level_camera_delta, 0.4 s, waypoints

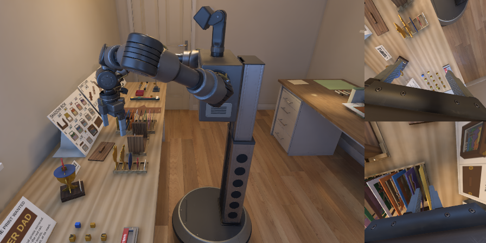R -433 676 1365, 0 100 0, -100 0 -3, 22. L -274 453 796, 0 100 0, 76 0 -66, 110. Base. Camera 793, 0 47 88, 100 -1 0

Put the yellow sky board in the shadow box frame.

R500500500500501500478 L500501500 B500500500
